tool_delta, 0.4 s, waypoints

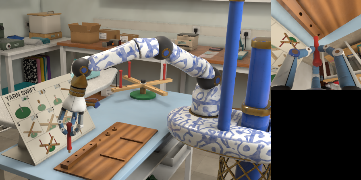R -244 538 1168, -21 97 -9, -6 -10 -99, 10, tips 0 -11 145, 13 7 145, -12 7 145. Base. Camera 1465, 0 30 95, 100 -2 0

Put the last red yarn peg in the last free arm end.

R543381434506498530490t500514492i480488487m520489487 B500500500
